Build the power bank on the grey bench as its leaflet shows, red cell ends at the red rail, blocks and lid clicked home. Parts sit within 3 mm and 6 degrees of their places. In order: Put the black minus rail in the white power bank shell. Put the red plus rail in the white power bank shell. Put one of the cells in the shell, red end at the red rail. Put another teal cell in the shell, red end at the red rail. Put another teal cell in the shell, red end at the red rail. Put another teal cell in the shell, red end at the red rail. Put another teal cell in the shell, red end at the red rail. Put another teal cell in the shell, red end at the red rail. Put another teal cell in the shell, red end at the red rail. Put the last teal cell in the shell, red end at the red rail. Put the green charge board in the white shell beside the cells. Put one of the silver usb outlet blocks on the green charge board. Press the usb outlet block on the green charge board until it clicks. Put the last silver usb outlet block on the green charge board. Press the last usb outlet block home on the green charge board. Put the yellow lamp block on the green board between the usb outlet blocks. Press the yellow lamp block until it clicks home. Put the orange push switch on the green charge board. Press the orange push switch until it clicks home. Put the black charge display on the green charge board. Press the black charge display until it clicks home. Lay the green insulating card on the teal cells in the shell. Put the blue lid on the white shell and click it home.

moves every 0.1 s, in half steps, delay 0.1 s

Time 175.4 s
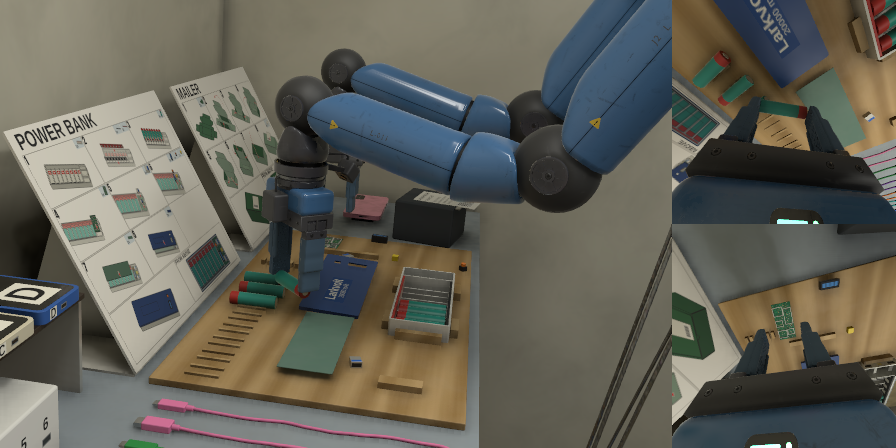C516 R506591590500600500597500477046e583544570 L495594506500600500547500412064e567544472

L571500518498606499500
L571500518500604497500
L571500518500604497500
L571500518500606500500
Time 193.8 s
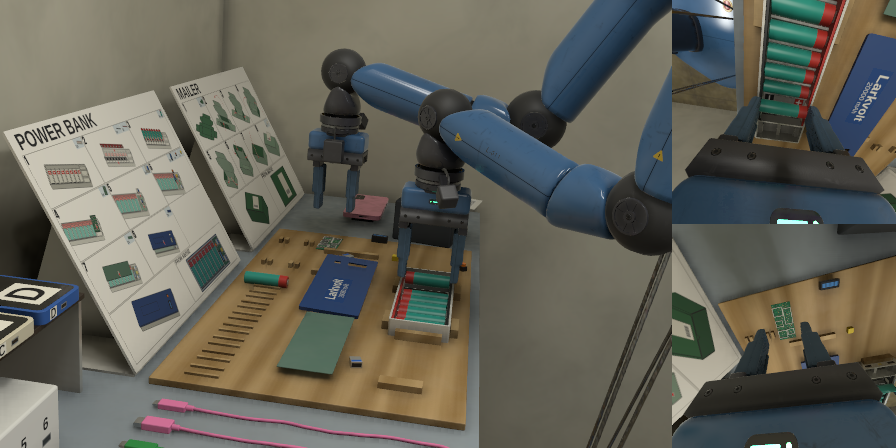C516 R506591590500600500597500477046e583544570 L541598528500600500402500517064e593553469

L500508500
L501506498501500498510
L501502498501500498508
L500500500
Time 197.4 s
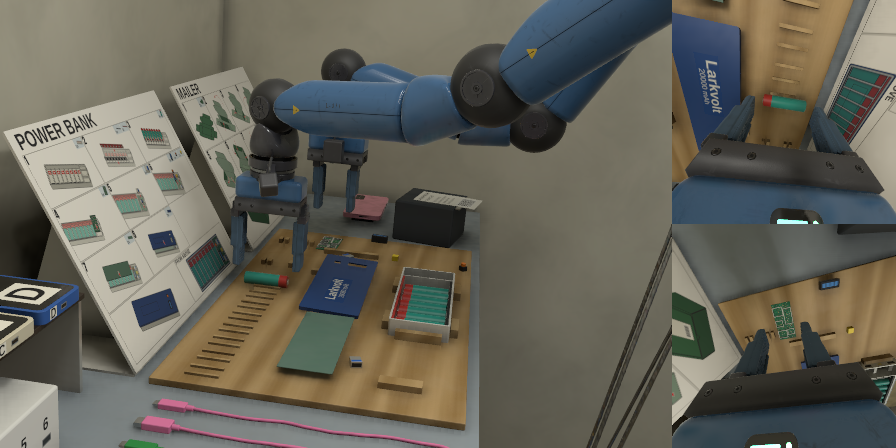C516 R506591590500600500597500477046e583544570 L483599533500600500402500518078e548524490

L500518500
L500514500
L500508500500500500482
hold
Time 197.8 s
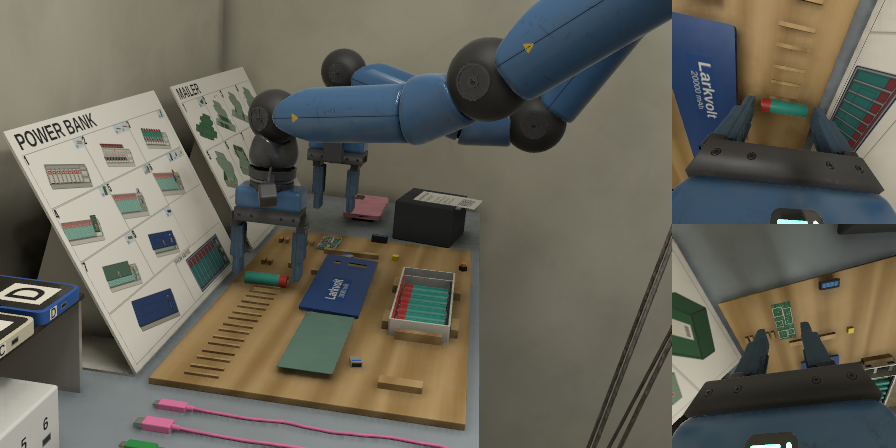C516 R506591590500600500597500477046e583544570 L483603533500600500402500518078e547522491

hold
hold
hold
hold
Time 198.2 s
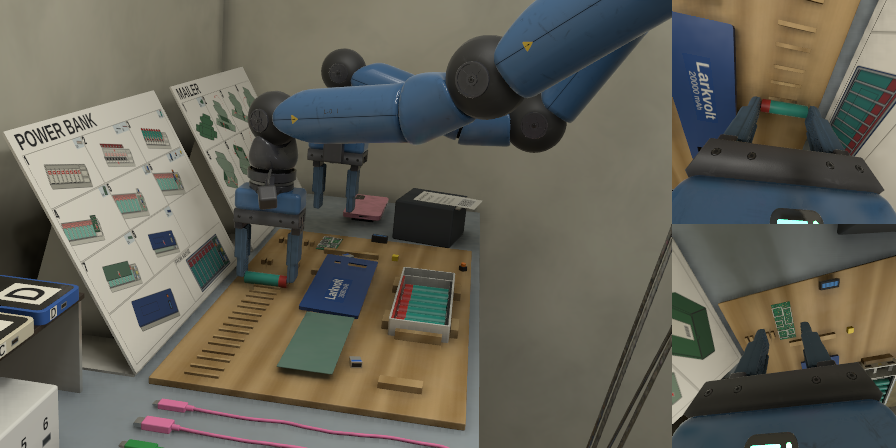C516 R506591590500600500597500477046e583544570 L483603533500600500402500518064e547522491

hold
L500490500
L501480498
L506466499500492500500
L513460500500482500500
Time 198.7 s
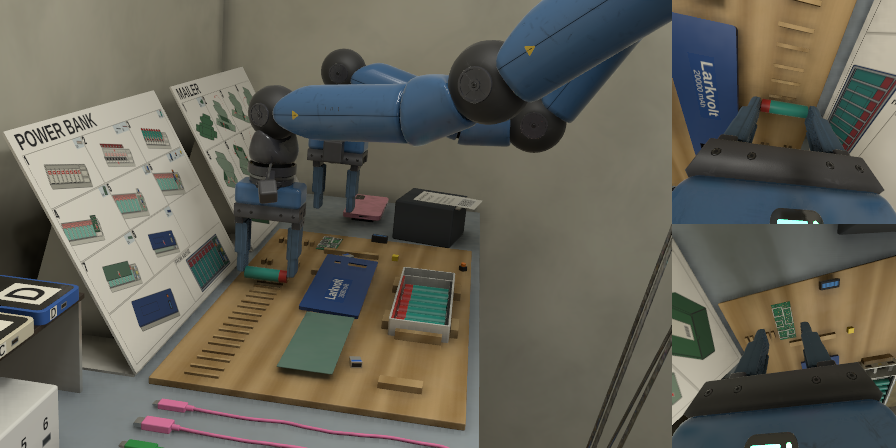C516 R506591590500600500597500477046e583544570 L483600532500600500401500517064e548523490

L530468503500456500500
L549484501500428500500
L562494501500410500500
L567498500501400498500
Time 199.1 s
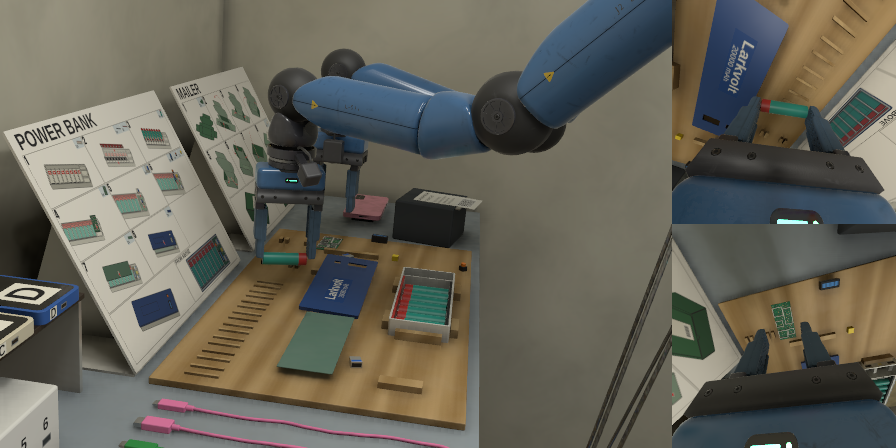C516 R506591590500600500597500477046e583544570 L490595533499600500403499476064e555531488

L569500501501396498500
L569502501500394497500
L570500502500394497500
L569500501500394500500
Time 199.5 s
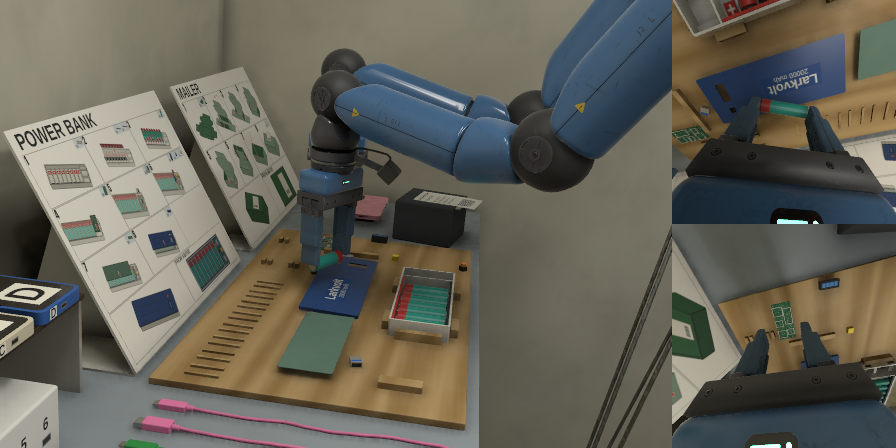C516 R506591590500600500597500477046e583544570 L506595533500600500449500414064e567540484

L568500503500396500500
L568500503501396498500
L569500501501394498500
L569500501500394500500
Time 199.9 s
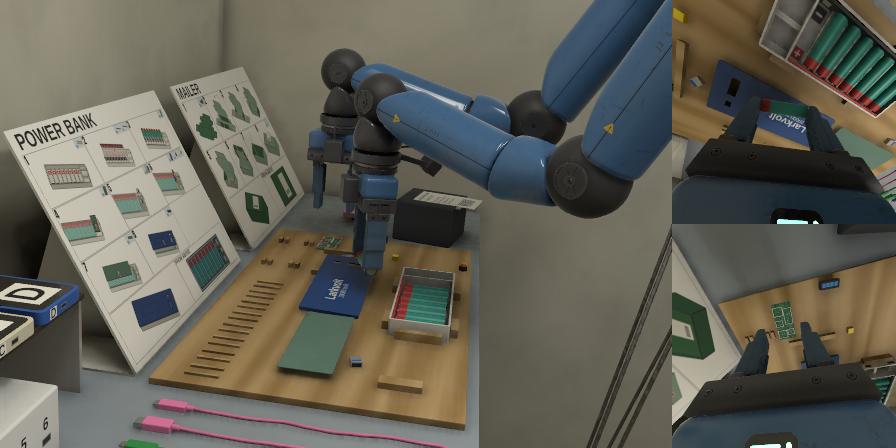C516 R506591590500600500597500477046e583544570 L523595533500600500536501407064e580548478

L569500501500394500500
L569500501501396498500
L562502501501404498500
L552504501498420499500
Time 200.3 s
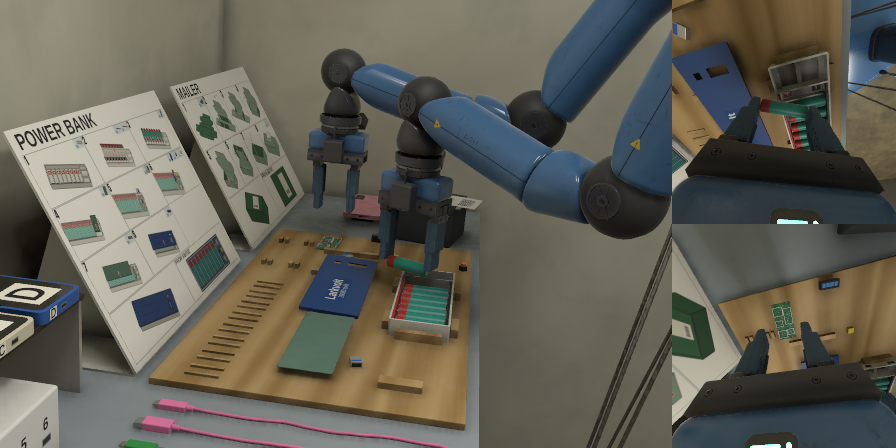C516 R506591590500600500597500477046e583544570 L536595534499600500587501451064e587551475

L533508502498448499500
L516508502500474500500
L506504499501490498500
hold
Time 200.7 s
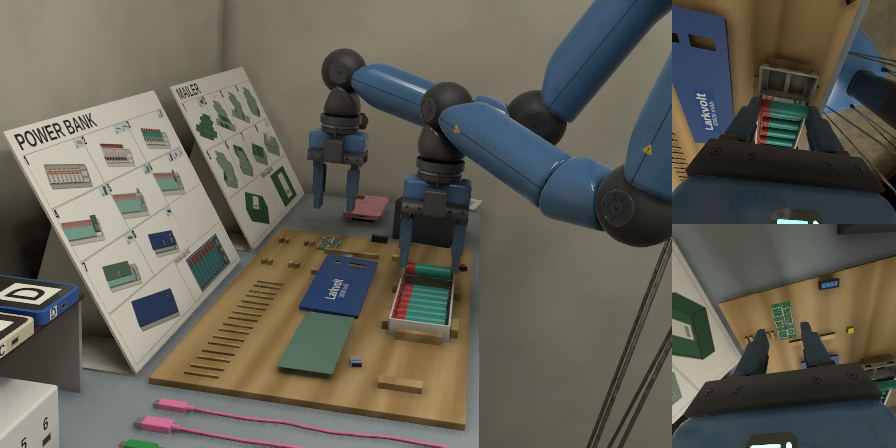C516 R506591590500600500597500477046e583544570 L542596534500600500598500482064e591552472

L500498500500500500500
hold
L500500500
hold
hold
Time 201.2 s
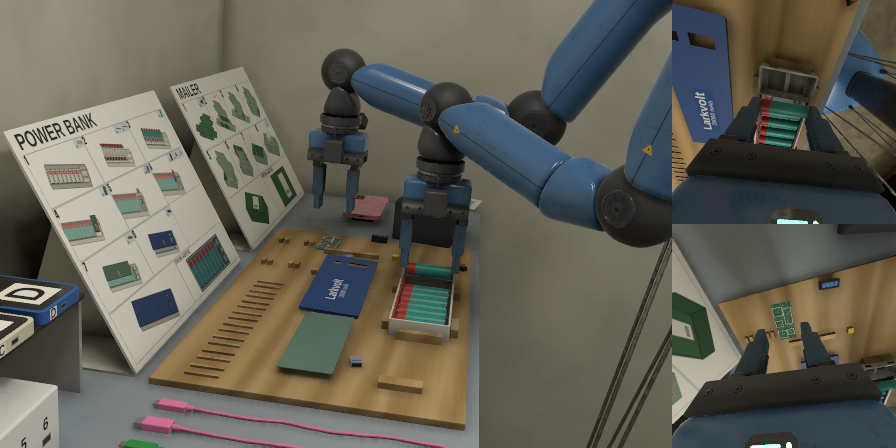C516 R506591590500600500597500477046e583544570 L542596534500600500599500483064e591552472

hold
L500502500
L500506500
L500508500
L498512499
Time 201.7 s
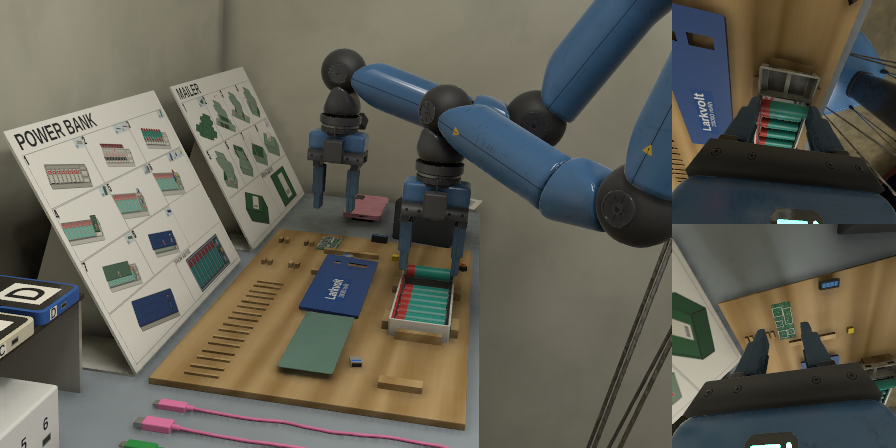C516 R506591590500600500597500477046e583544570 L542597534500600500599500483064e591552472

L498514499
L500512500
L503508500
L503506500500500500510
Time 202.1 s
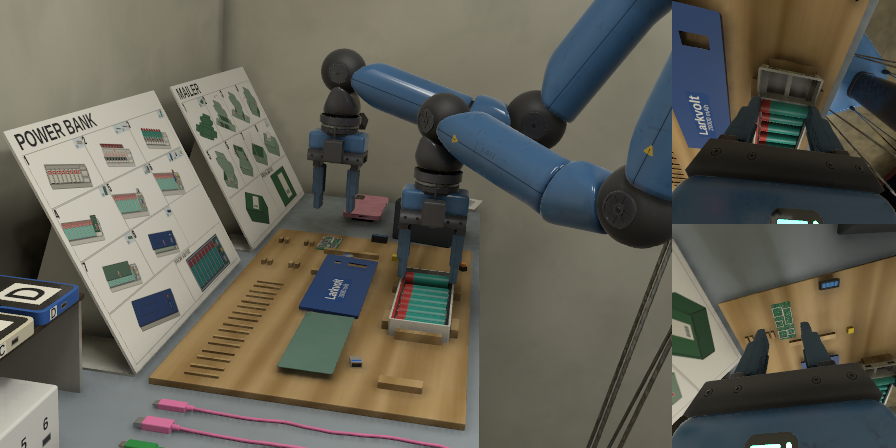C516 R506591590500600500597500477046e583544570 L542600534500600500599500483064e591552472

L500502500500500500508
hold
hold
hold
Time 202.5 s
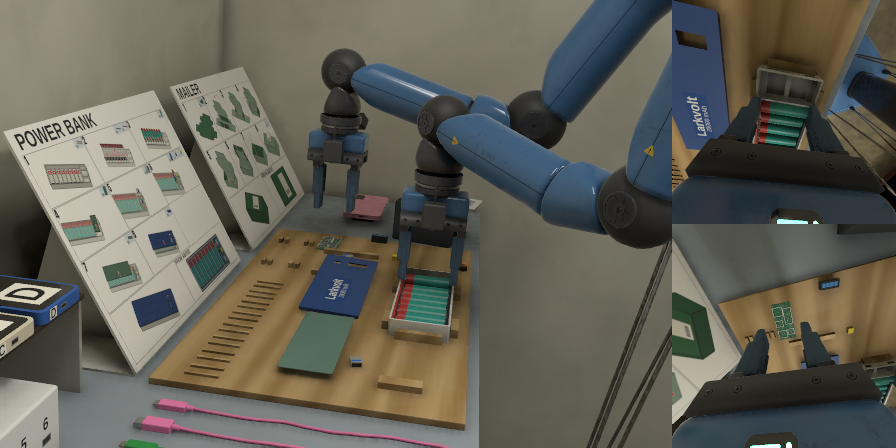C516 R506591590500600500597500477046e583544570 L542601534500600500599500483066e591552472

hold
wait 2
R500506500500498500500 L500490500
R498516499 L500478500
R500528497 L500466500
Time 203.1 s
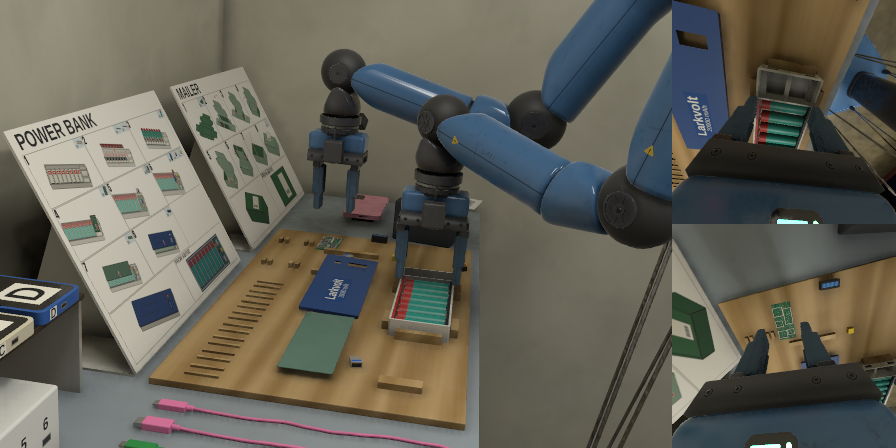C516 R506591590500600500597500478046e583544570 L542600534500600500599500483072e591552472

R498536496500498500500 L499458494500504500500
R498530496 L491464476500514500500
R500518497 L482480454500524500460
R500508497 L472492430500540500460
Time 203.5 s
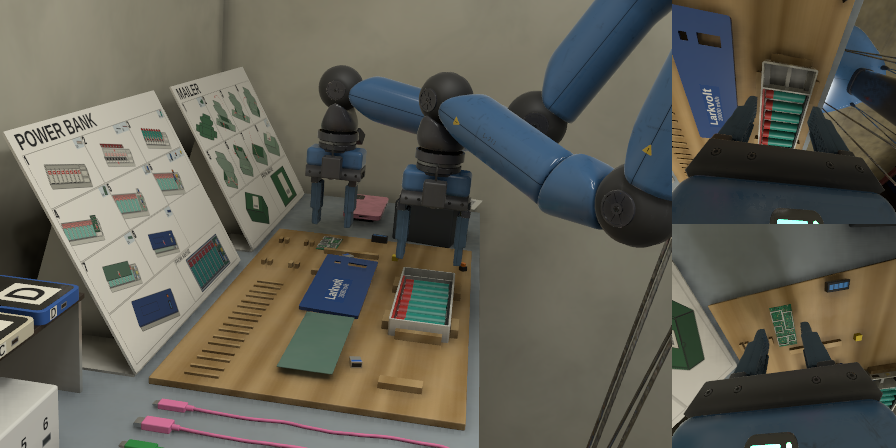C516 R506599590500600500598500479046e583545570 L540591530500600500597500476072e591552470

L464498411500552500460
R500500500 L458500402500556500500
L458500399497558500466
L458500399497558500500
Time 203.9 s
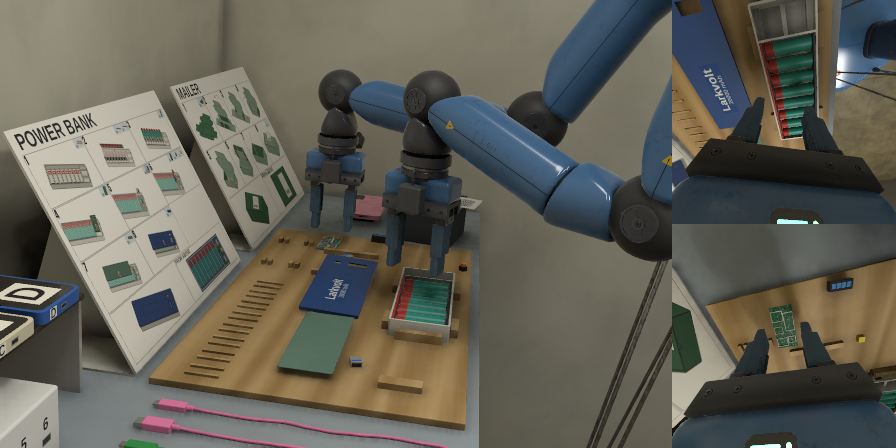C516 R506600589500600500598500479046e583545569 L532591511500600501581500441039e593554462

L459500400499558502500
L459500400499558502500
L459500400497558500500
L460500403498556499500
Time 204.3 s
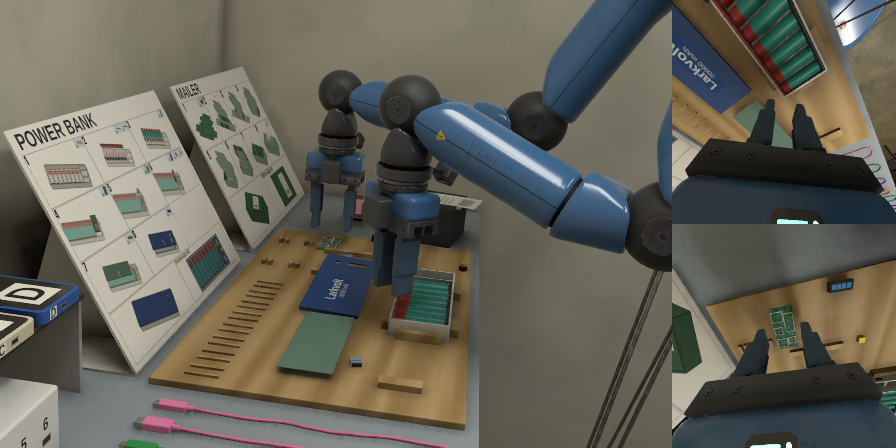C516 R506600590500600500598500479046e583545570 L524591492500600501552501415027e593554458

L462500410500552500500
L470500433499540502500
L481500458497524500500
L492500481497512500500
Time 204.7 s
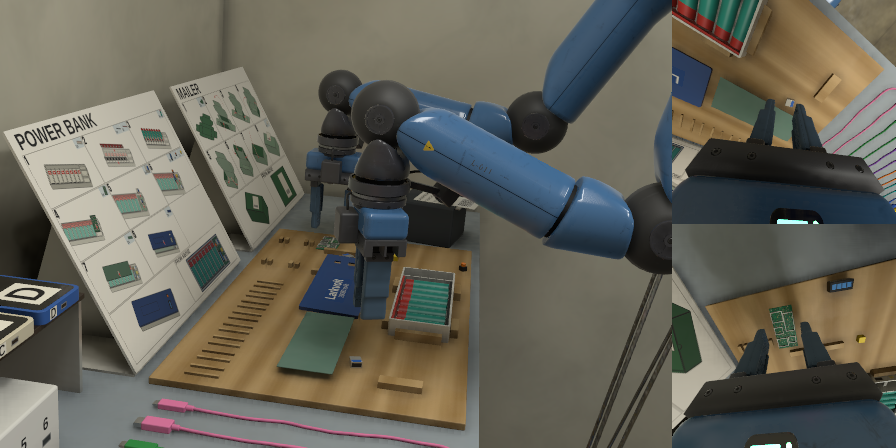C516 R506600590500600500598500479046e583545570 L516591473500600501517501401027e591554456

L498500493
hold
hold
hold
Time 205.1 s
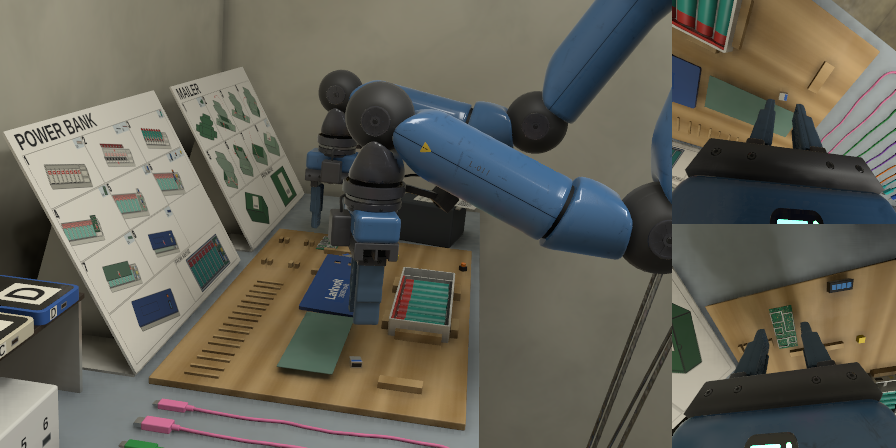C516 R506600590500600500598500479046e583545570 L515591470500600500512500401027e590554456

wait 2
R500504500
R500508500500498500500
R500516500
R501522498
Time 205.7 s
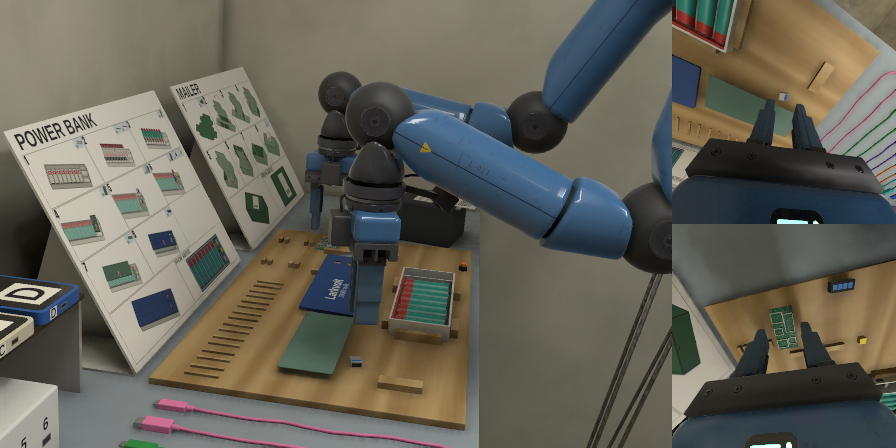C516 R506601590500600500598500479046e583545569 L515591470500600500512500401027e590554456

R501524498
R500520500
R500514500
R500508500502500501483
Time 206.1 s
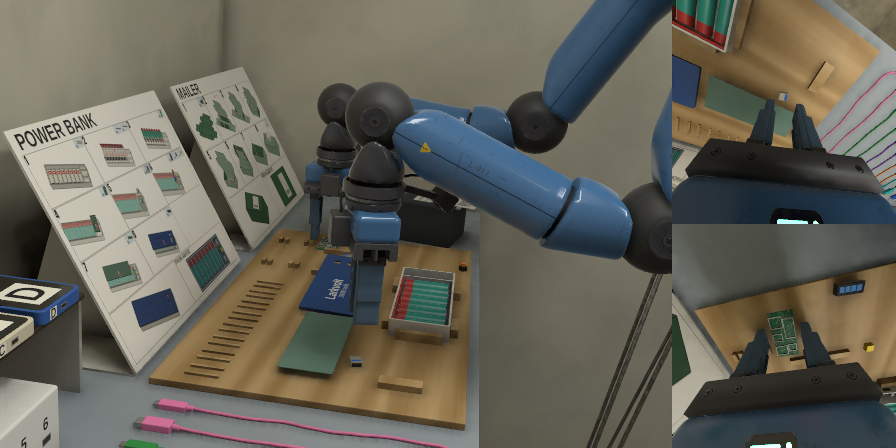C516 R506605589500600500598500480046e583545569 L515591470500600500512500401027e590554456

hold
R500500500500500500500
hold
hold
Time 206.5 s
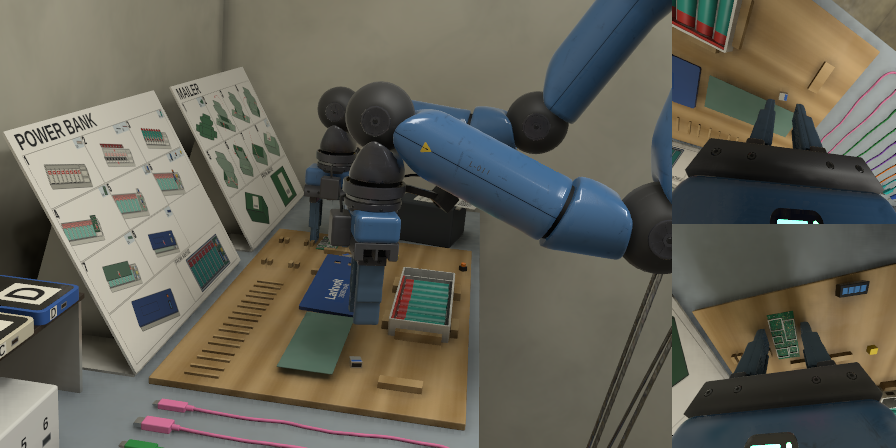C516 R506606589500600500598500480044e583545569 L515591470500600500512500401027e590554456

hold
R502500501
R504500501
R509500502
R513500502
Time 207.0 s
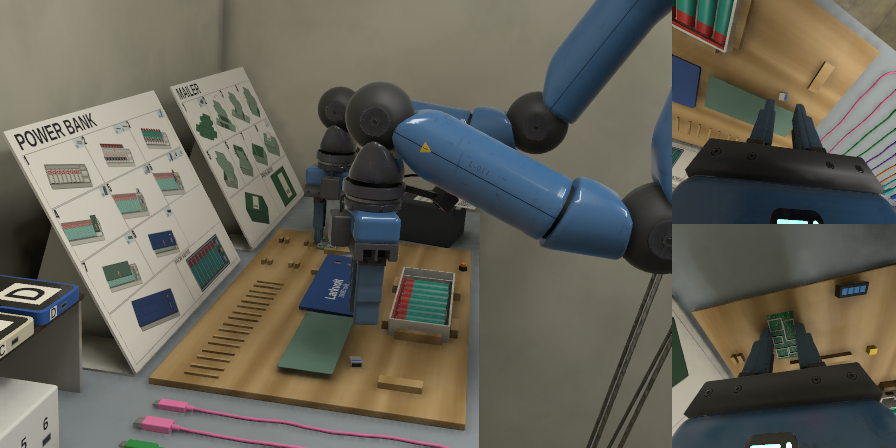C516 R506606590500600500598500480033e584545569 L515591470500600500512500401027e590554456

R518498503
R515498504
R509498502500500500513
hold
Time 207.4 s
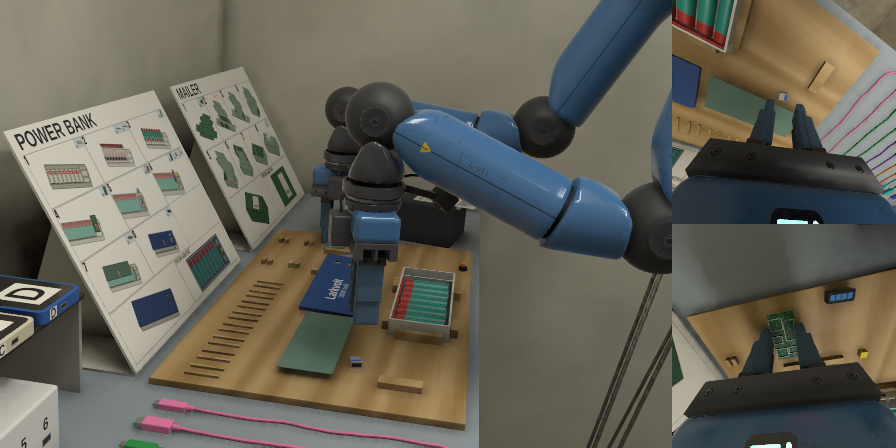C516 R509606590500600500598500480033e586546569 L515591470500600500512500401027e590554456

hold
R500500500
hold
hold
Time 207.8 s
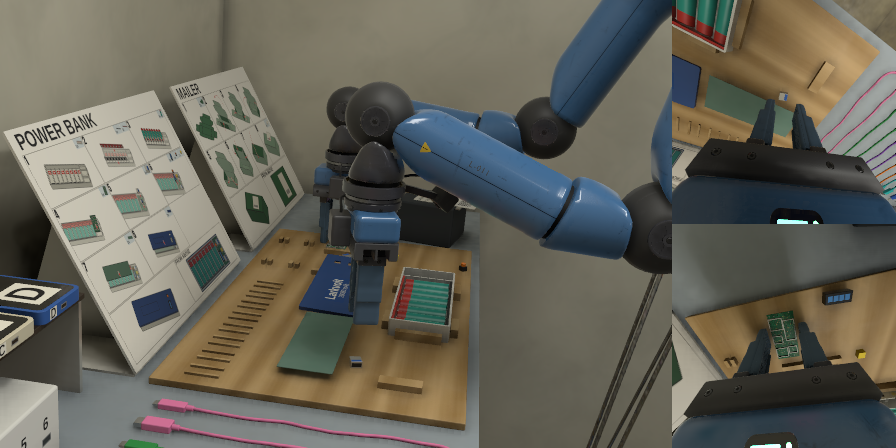C516 R510606590500600500598500480046e587546569 L515591470500600500512500401027e590554456

hold
R499500494
R496500485
R495498474
R494498468
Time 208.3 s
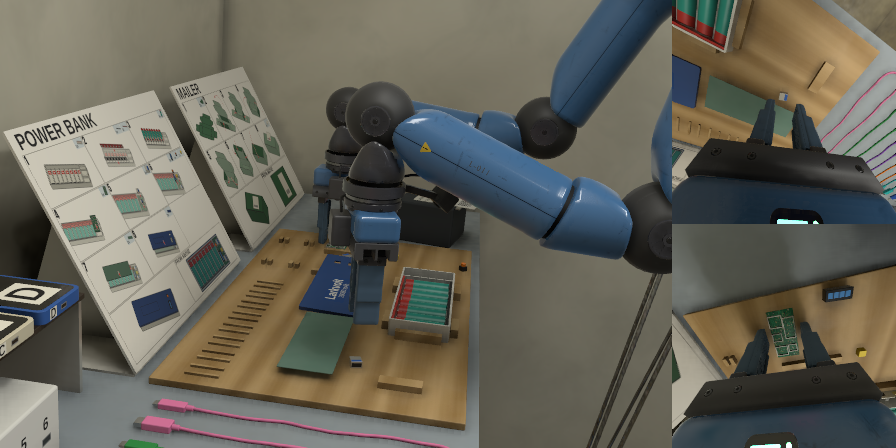C516 R509606589500600500598500480046e587546569 L515591470500600500512500401027e590554456

R495500469
R497502478
R498502489
R500502497500500500483
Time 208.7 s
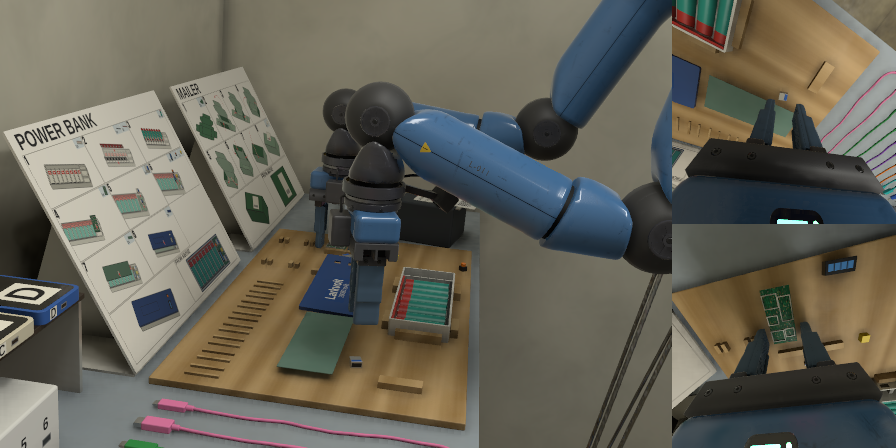C516 R508606583500600500598500480046e586547566 L515591470500600500512500401027e590554456

hold
hold
hold
R500500500
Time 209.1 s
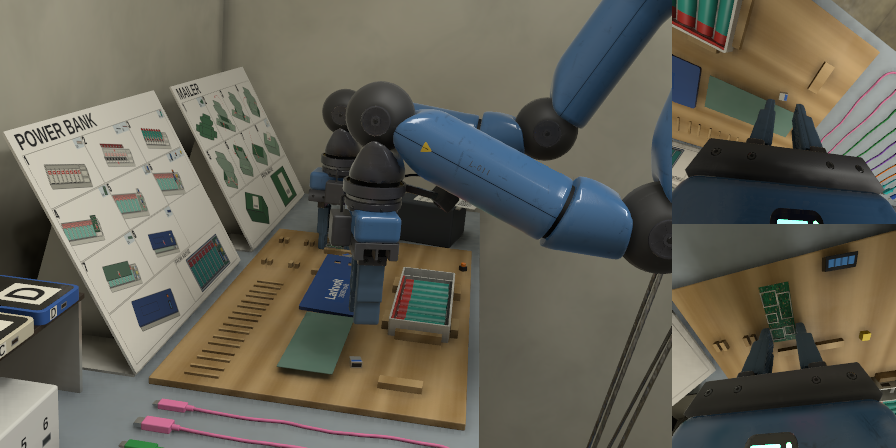C516 R508606582500600500598500480032e586547566 L515591470500600500512500401027e590554456

R500492500
R500482500
R500464500
R503452500
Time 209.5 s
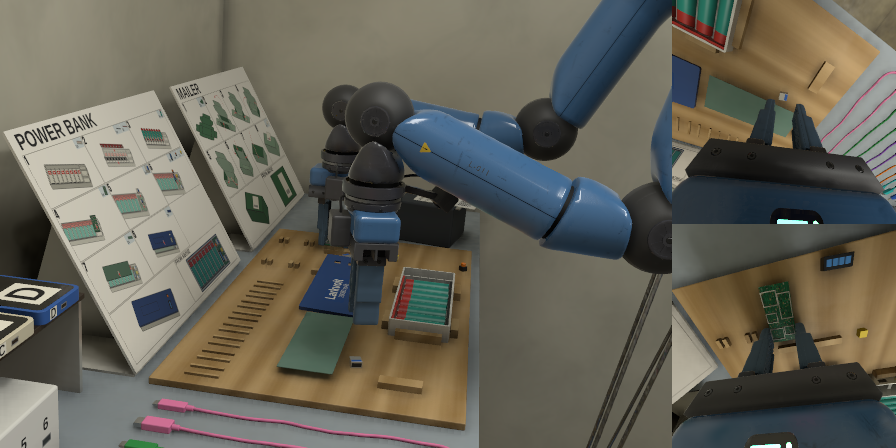C516 R508604582500600500598500480033e586547566 L515591470500600500512500401027e590554456

R505454496498504499500
R508466489497512500500
R521480468496532502500
R537492447493552502500
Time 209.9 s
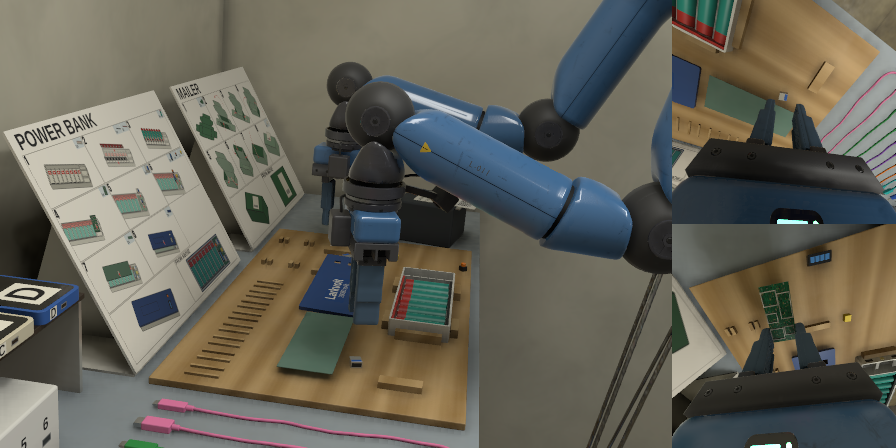C516 R509595580499600499596501472033e587547566 L515591470500600500512500401027e590554456

R548498429491568506500
R555500419490578507500
R558500416490584507500
R558500416491586508500
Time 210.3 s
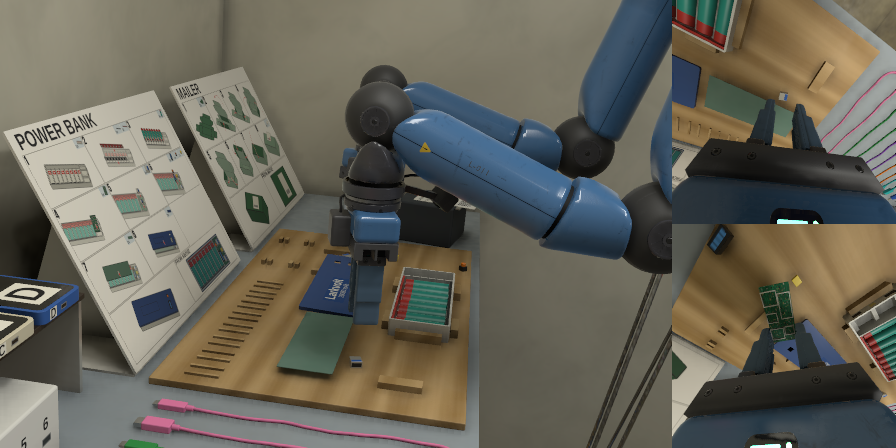C516 R520594564493600495568501427033e600552561 L515591470500600500512500401027e590554456

R555500419492584511500
R554500421494582511500
R551500428497576510500
R542502439497566510500
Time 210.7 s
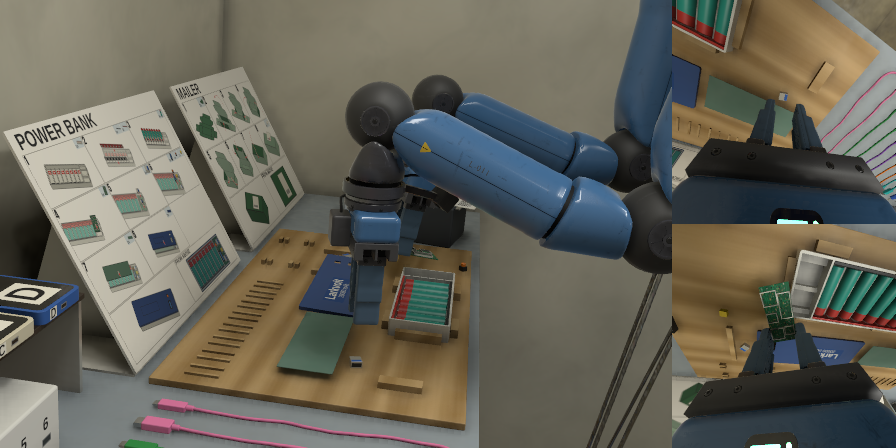C516 R532594546482598499512501401033e618555558 L515591470500600500512500401027e590554456

R528504459497544508500
R515504479498524503500
hold
R500500500500502500500
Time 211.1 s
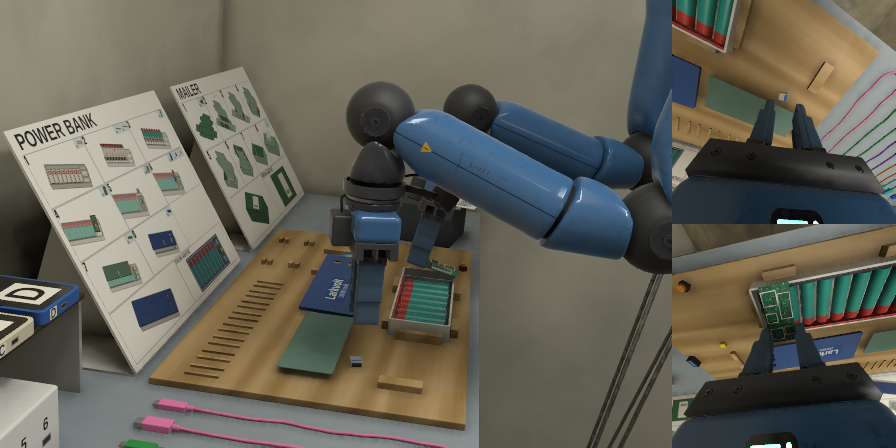C516 R538595539478597504483500401033e625556559 L515591470500600500512500401027e590554456

hold
hold
hold
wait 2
R499502502
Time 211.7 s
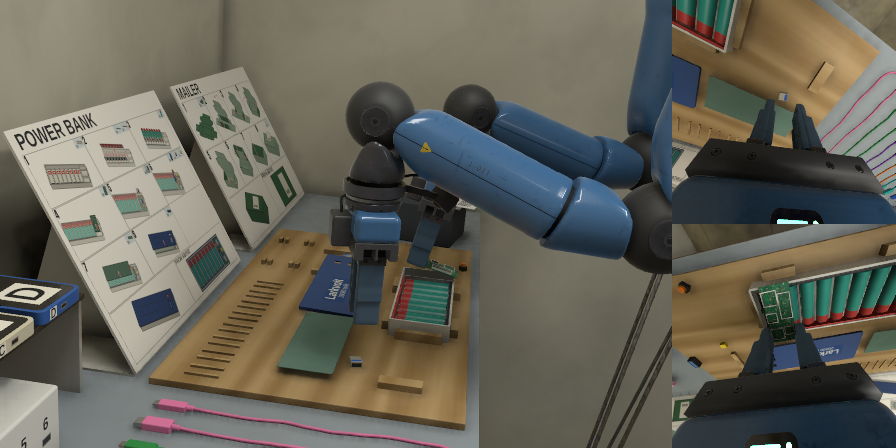C516 R538595539478597504483500401033e625556559 L515591470500600500512500401027e590554456

R498502506
R496504512
R496506515
R496506512
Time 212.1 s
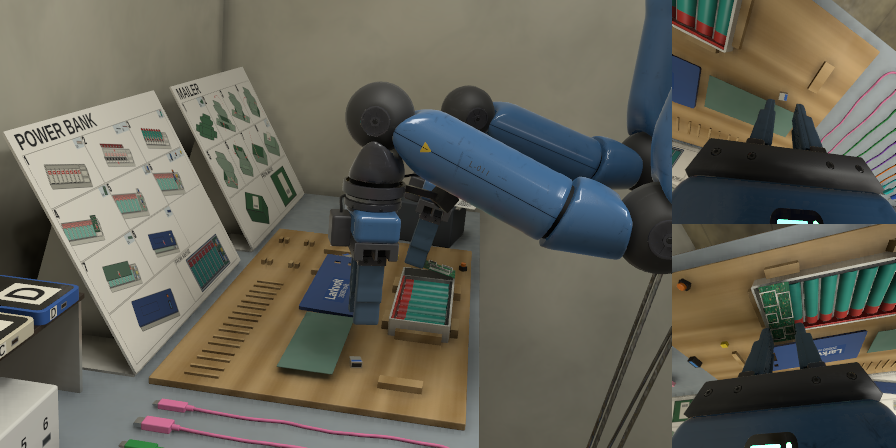C516 R537596541478597504483500401033e625556559 L515591470500600500512500401027e590554456

R497506508
R499508504
R502512501
R503512500
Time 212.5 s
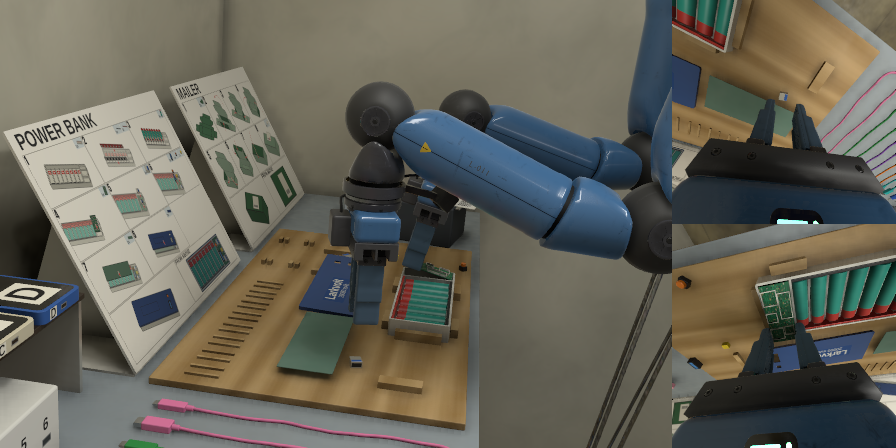C516 R537598542478597504483500401033e626556559 L515591470500600500512500401027e590554456

R501510498
R500506500
R502504501
hold
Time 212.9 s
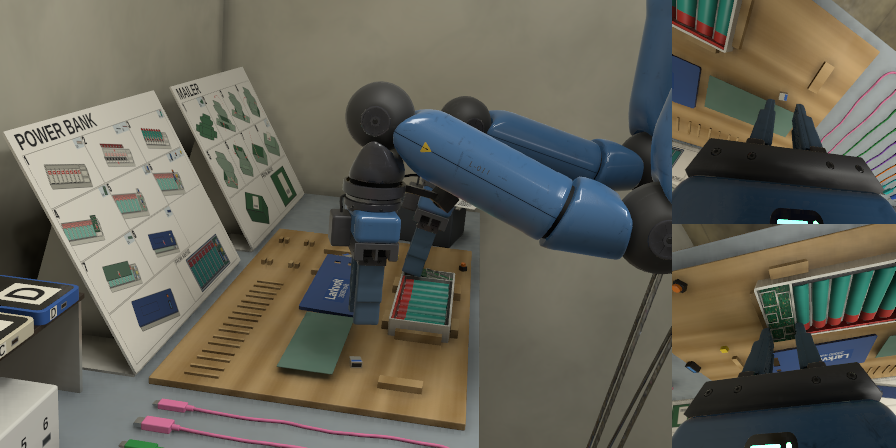C516 R537600542478597504483500401033e626556559 L515591470500600500512500401027e590554456

hold
hold
R500500500500500500510
R500500500500500500507
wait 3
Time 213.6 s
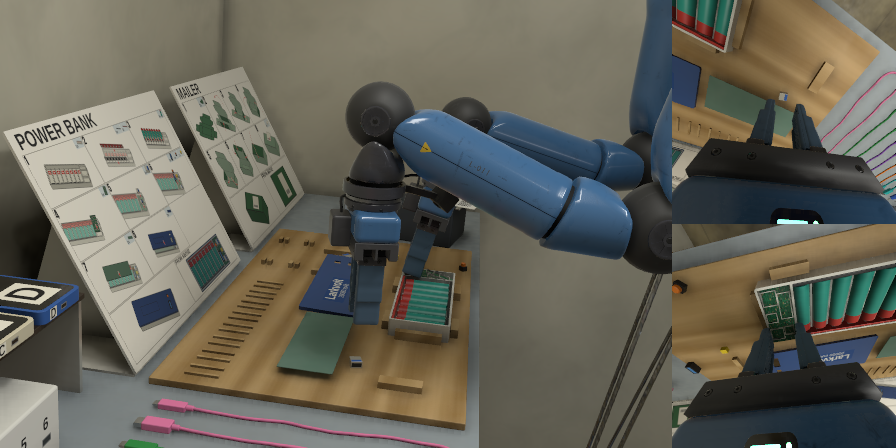C516 R537600542478597504483500401035e627556559 L515591470500600500512500401027e590554456

hold
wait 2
R501488498 L500506500
R500476500 L500516500
R499466502500498500500 L500528500
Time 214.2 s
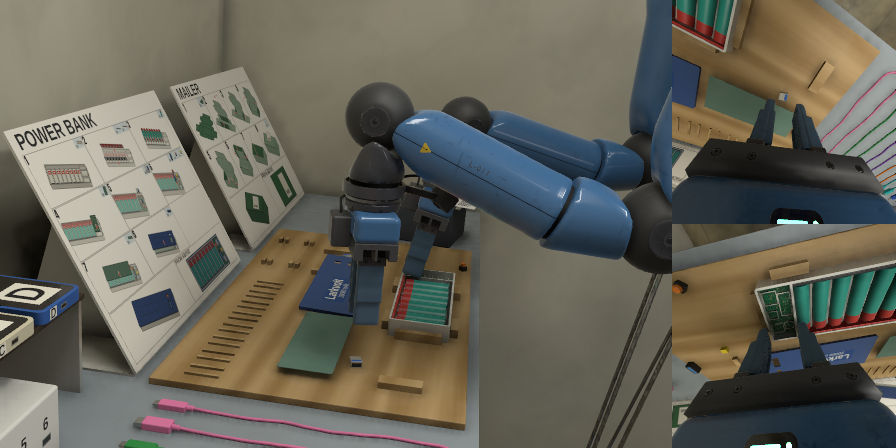C516 R537599542478597504483500401040e626556559 L515592470500600500512500401027e590554456

R497460508501494498500 L500536500
R490468527501478496500 L502532501
R483482550500458493488 L502522501
R476494572500440490500
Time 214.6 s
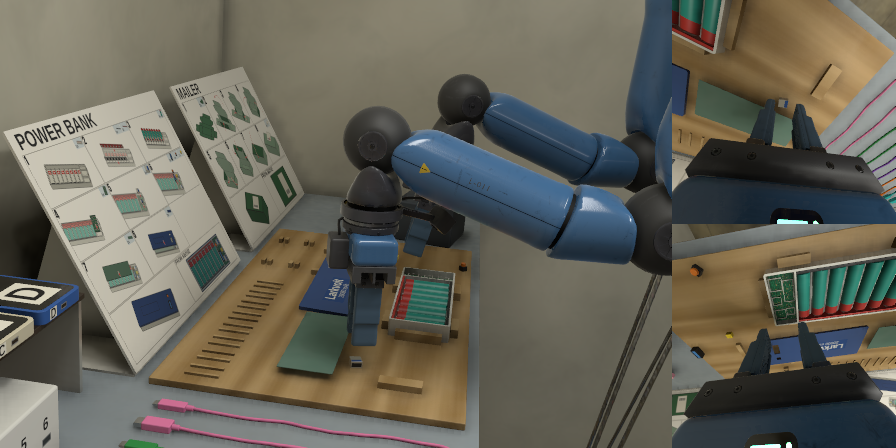C516 R536592545479598502491500400040e624556558 L515598470500600500512500401027e592554455

R469500589503426490500 L500502500
R467500598504418491500
R468500601506416489500
R465500604508416489500
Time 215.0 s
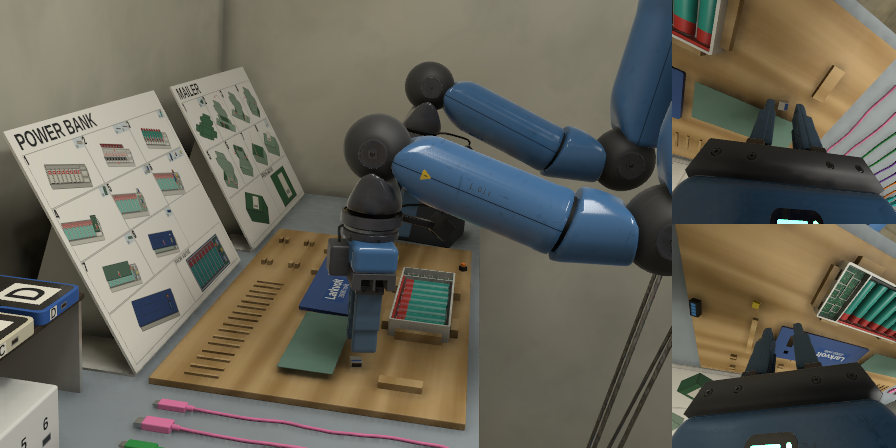C516 R530591563487599494542500409028e614555560 L515600470500600500512500401027e592554455

R465500604512416491500
R465498601512418494500
R469498596511422496500
R475500574510440497500
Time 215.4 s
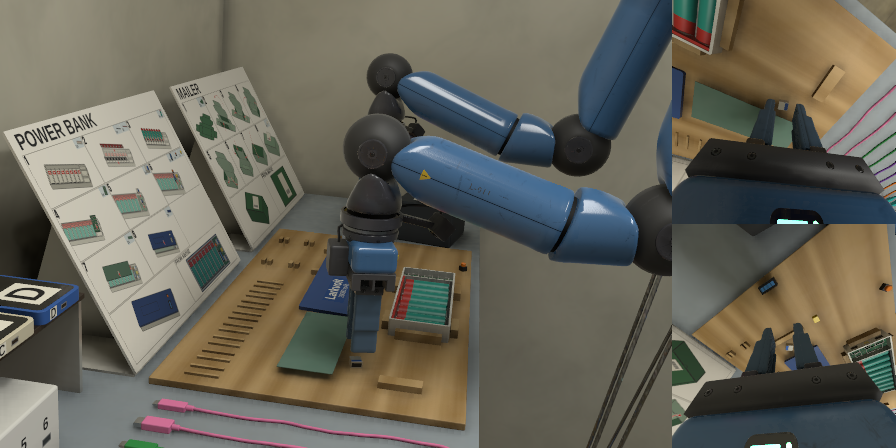C516 R522591586498600495588500452028e598551566 L515600470500600500512500401027e592554455

R483500547508462499500
R491498523506480499500
hold
hold
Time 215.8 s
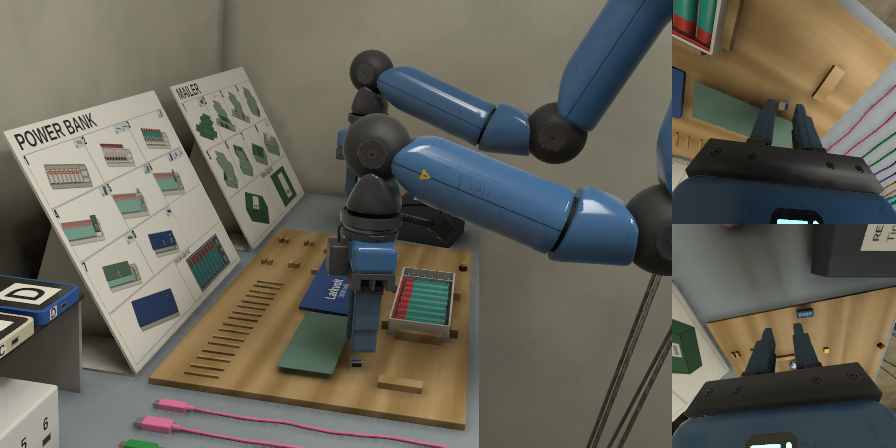C516 R518591598500600500599500483028e592548571 L515600471500600500512500401027e592554455

hold
hold
hold
hold
L500506500
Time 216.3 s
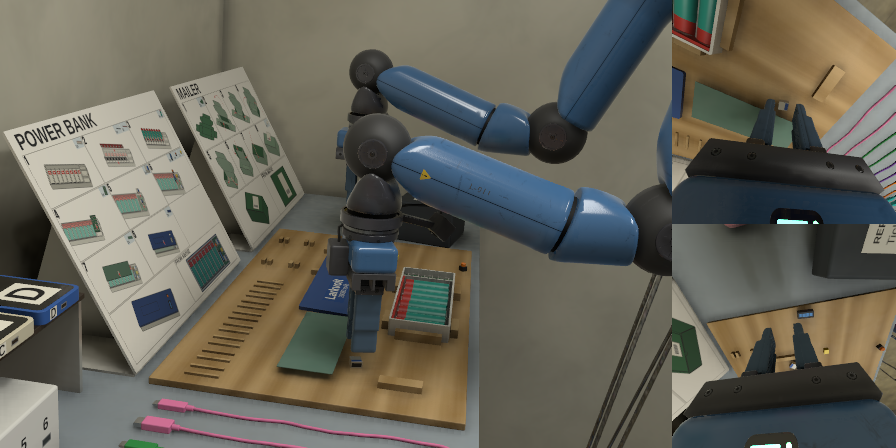C516 R518591598500600500599500483028e592548571 L515600470500600500512500401027e592554455

L500512500500498500500
L500518500
L502522501
L502520501
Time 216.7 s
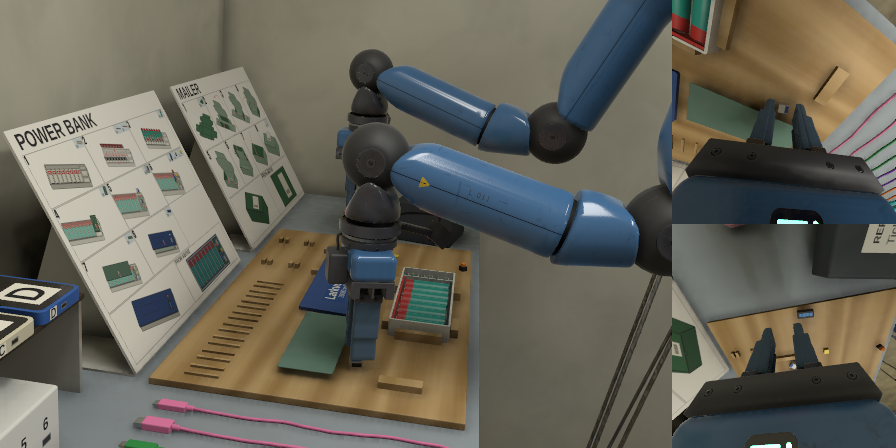C516 R518591597500600500599500483028e592548571 L515603470500600500513500401027e592554455

L500512500500500500484
hold
hold
L500500500
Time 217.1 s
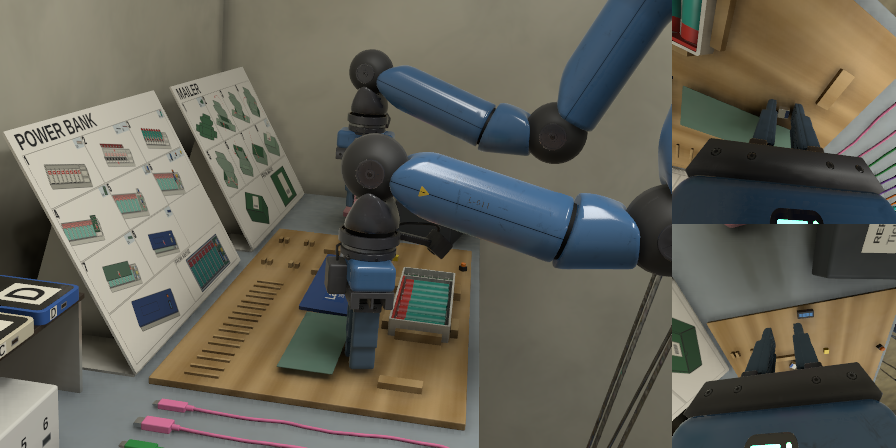C516 R518591597500600500599500483028e592548571 L515605471500600500513500401016e593555455

L500498500
L500490500
L500478500
L502464504500504500500
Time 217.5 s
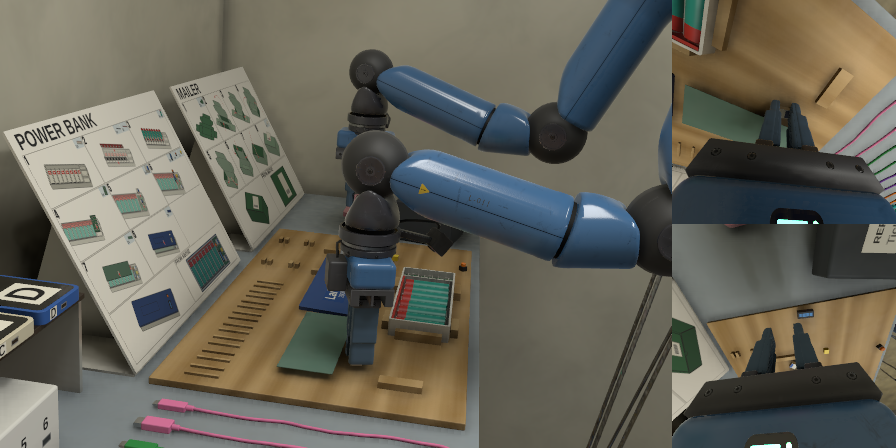C516 R518591597500600500599500483028e592548571 L515603471500600500513500401014e593554455

L504456511500514500500
L509464529500538500500
L514480548500564500500
L520492564500586500500
